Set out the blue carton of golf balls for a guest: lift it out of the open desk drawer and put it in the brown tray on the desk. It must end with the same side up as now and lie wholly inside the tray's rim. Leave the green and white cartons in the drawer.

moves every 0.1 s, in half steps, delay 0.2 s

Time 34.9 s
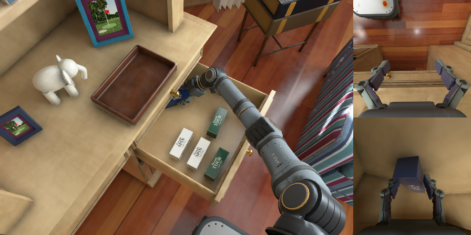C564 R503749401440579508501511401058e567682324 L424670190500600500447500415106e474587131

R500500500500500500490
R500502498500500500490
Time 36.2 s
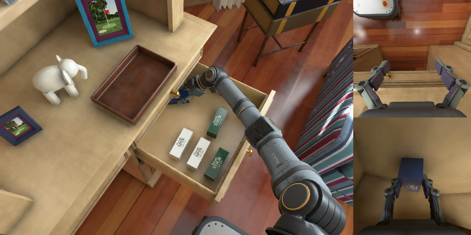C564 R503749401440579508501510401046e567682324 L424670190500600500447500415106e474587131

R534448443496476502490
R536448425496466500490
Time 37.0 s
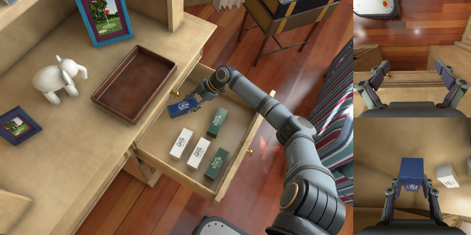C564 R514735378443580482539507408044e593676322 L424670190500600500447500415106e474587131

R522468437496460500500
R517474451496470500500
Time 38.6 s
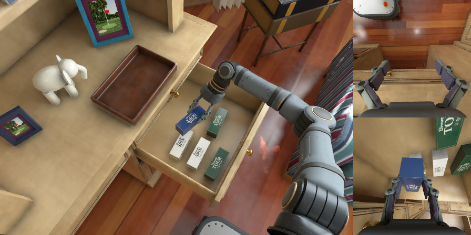C564 R518722364451580464564505424044e598664324 L424663190500600500447500415106e474581131

R502440498e500448502 L502442498e504446504
R502446498e498452500 L502448498e500448504
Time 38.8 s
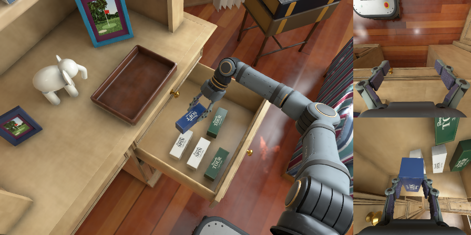C564 R518716364451580464564505424044e599658324 L424657190500600500447500415106e474576131

R500448498e498454500 L500450498e498450502
R500446498e498454500 L500450498e498448502
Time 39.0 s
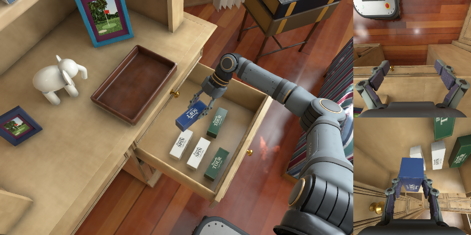C564 R518712364451580464564505424044e599654324 L424653190500600500447500415106e475572131

R500444498e498452500 L500448498e500448502
R502448498e498454500 L502450498e498450502
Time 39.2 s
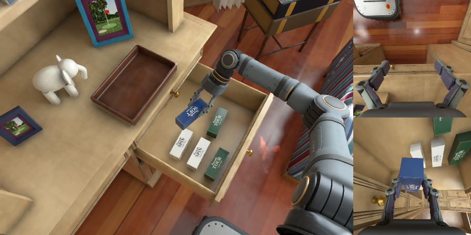C564 R518707364451580464564505424044e599649324 L424648190500600500447500415106e475567131

R502448498e498454500 L502450498e500450502
R502452498e498456498 L502452498e498452502
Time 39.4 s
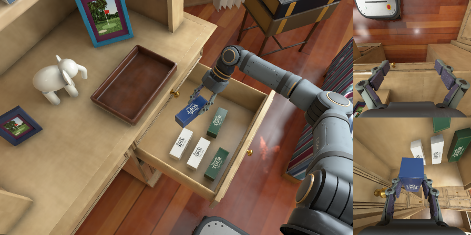C564 R518703364451580464564505424044e599644324 L424644190500600500447500415106e475563131

R502448498e498456500 L500452496e498452502
R502448498e498456500 L500452496e498452502
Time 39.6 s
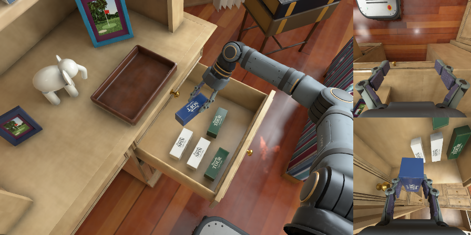C564 R518699364451580464564505424044e599640324 L424640190500600500447500415106e475558131

R502448498e498456500 L500452496e498452502
R500448498e498454500 L502450498e500450502
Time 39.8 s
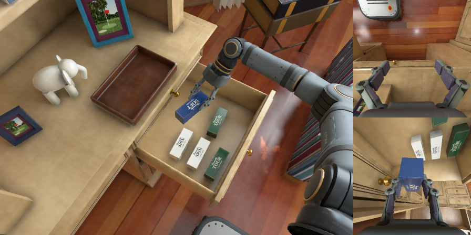C564 R518695364451580464564505424044e599636324 L424636190500600500447500415106e475554131

R500448498e498456500 L502450498e500450502
R502450498e496458498 L502452498e498450502
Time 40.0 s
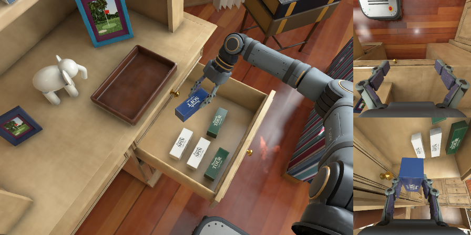C564 R518690364451580464564505424044e599631324 L424631190500600500447500415106e475550131

R502450498e496456498 L502452498e498450502
R502454498e496458498 L502456498e496452502
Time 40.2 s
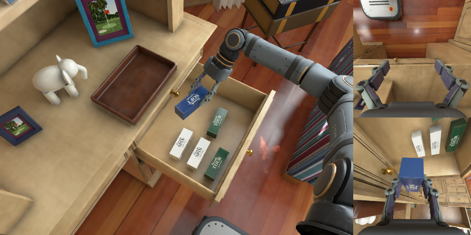C564 R518686364451580464564505424044e599627324 L424627190500600500447500415106e475545131

R502460498e494464496 L502462498e494456500
R502472498e494478496 L500474496e494468500
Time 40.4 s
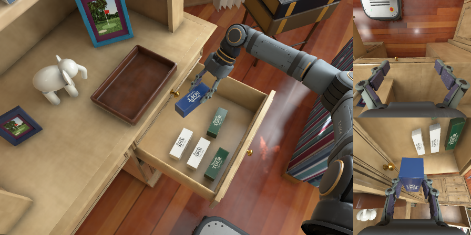C564 R518682364451580464564505424044e599623324 L424623190500600500447500415106e474541131

hold
hold
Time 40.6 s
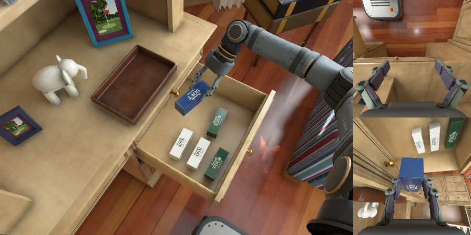C564 R518679364451580464564505424044e598620324 L424620190500600500447500415106e474537131

L502498498
hold
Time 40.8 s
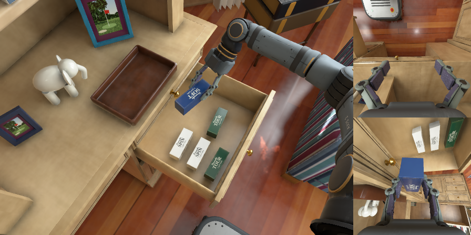C564 R518679364451580464564505424044e598620324 L424620190500600500447500415106e473537131

hold
hold
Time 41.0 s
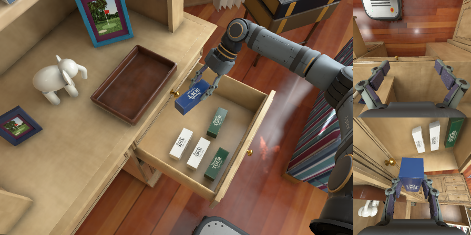C564 R518679364451580464564505424044e599620324 L424620190500600500447500415106e474537131

R498478494
R492460492
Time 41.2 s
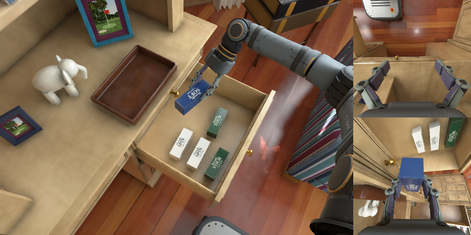C564 R518679364451580464564505424044e599620324 L424620190500600500447500415106e474537131

R486434488500498500500
R480416487
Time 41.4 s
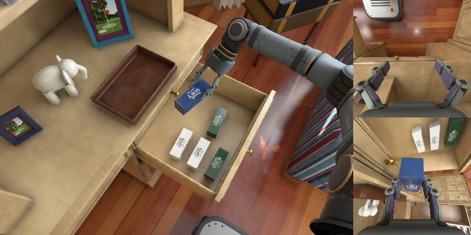C564 R517676364451580465564505424044e599617324 L424620190500600500447500415106e474537131

R468400487
R456396491
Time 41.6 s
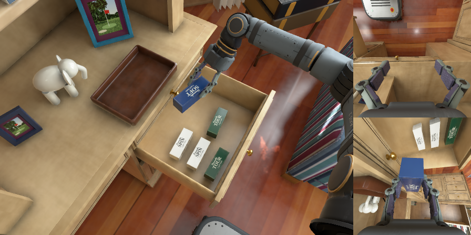C564 R516669363452580464565505424044e600613326 L424620190500600500447500415106e474537131

R436406498
R418424508
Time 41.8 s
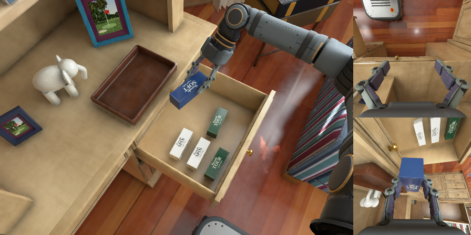C564 R512660362452580464565505424044e599611327 L424620190500600500447500415106e474537131

R400452517
R389474525
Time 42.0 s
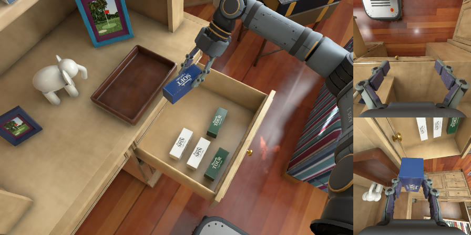C564 R503652363452580464565505424044e591618328 L424620190500600500447500415106e474537131

R383492527
R383500525
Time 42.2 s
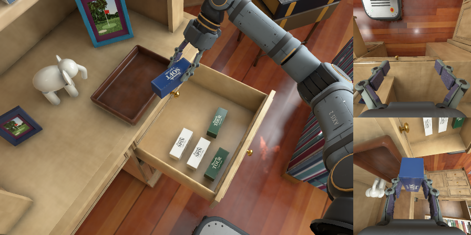C564 R496650366452580463565505424044e576625328 L424620190500600500447500415106e474537131

R395506523
R411508519
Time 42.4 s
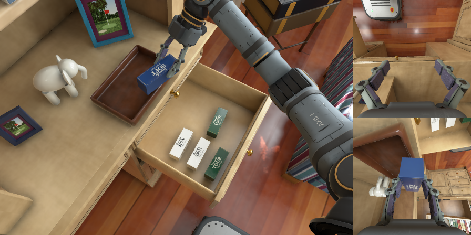C564 R485650369452579463565504424044e561626327 L424620190500600500447500415106e474537131

R432508514502500502500
R454506509
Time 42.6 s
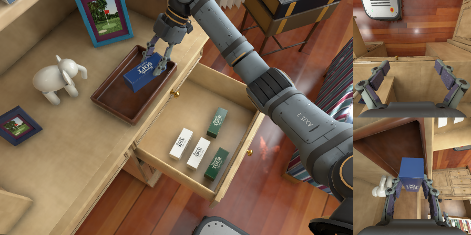C564 R477651371452579463565504424044e550623327 L424620190500600500447500415106e474537131

R476504505502500500500
R490500500502500500500
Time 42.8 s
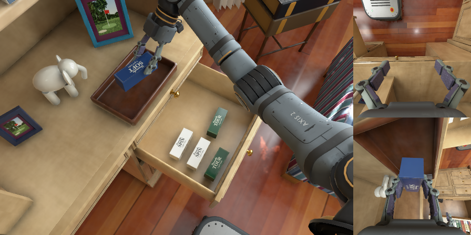C564 R471652372452579463566505425044e544620326 L424620190500600500447500415106e474537130

hold
hold
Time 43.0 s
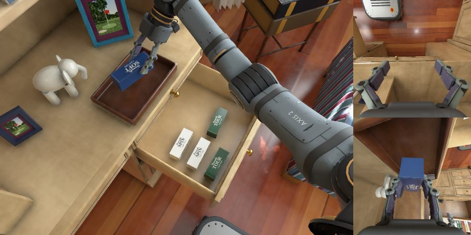C564 R470652372452580463565505425044e543619326 L424620190500600500447500415106e474537130

hold
R502498498
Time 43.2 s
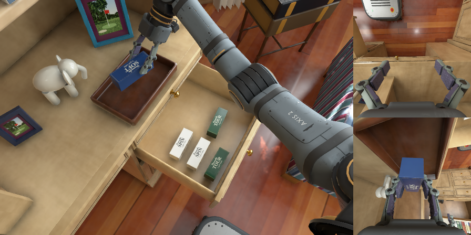C564 R470652372452580464566505425044e543620326 L424620190500600500447500415106e474537130

hold
R502506498
R502520498
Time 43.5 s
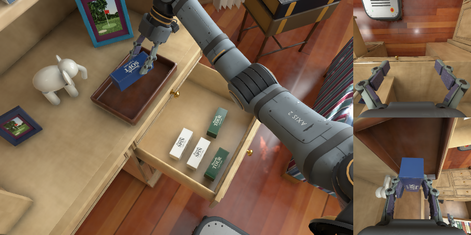C564 R470652372452580463566505425044e543620326 L424620190500600500447500415106e474537131

R502536498
R502546498
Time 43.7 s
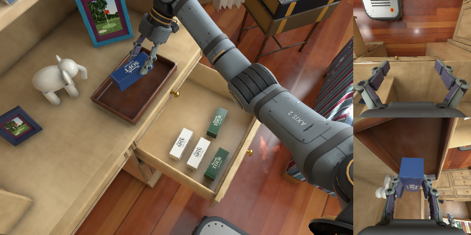C564 R470655372452580463566505425044e543620326 L424620190500600500447500415106e474537131

R502544498
R504536498
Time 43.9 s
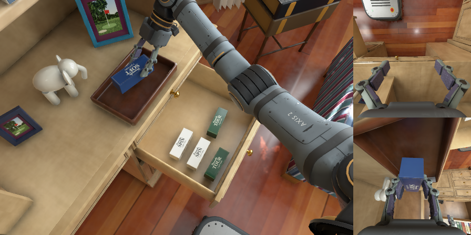C564 R470659372452580463566505425044e543621326 L424620190500600500447500415106e474537131

R504526498
R504520498
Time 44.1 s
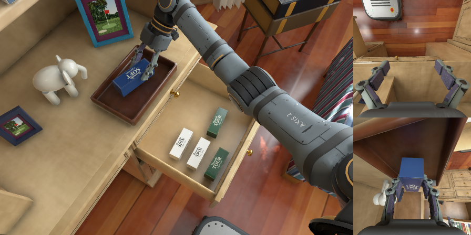C564 R470662372452580463566505425044e543621325 L424620190500600500447500415106e474537131

R502514498
hold
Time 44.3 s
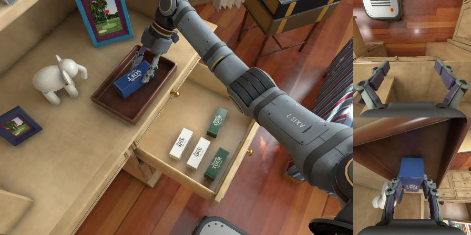C564 R470664372452580463566505425044e543622325 L424620190500600500447500415106e474537130

hold
hold
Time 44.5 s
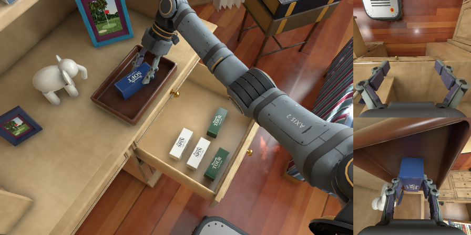C564 R470665372452580463566505425044e542622325 L424620190500600500447500415106e474537130

R502500498500500502530
hold
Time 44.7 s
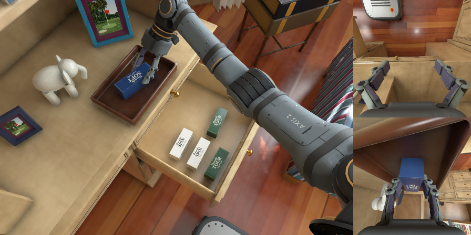C564 R470665372452580464566505425044e542622325 L424620190500600500447500415106e474537131

hold
R502498500500500500500
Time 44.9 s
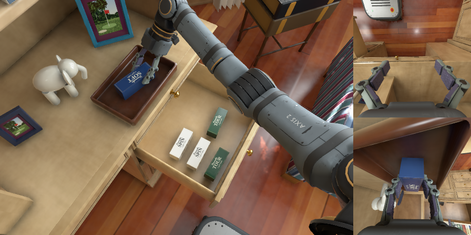C564 R470665372452580464566505425058e543622325 L424620190500600500447500415106e474537131

hold
hold
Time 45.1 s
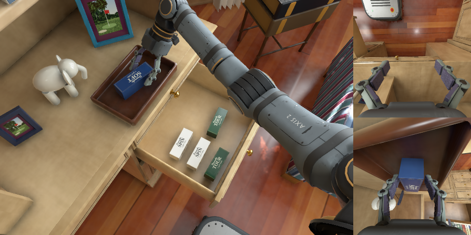C564 R470665372452580464566505425074e543622325 L424620190500600500447500415106e474537131

R502494496 L502498498
R502482496
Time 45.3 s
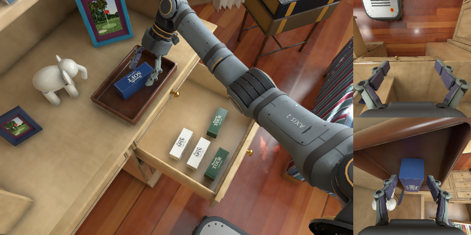C564 R470665372452580464566505425074e542622325 L424620190500600500447500415106e474537131

R502464498
R504438496
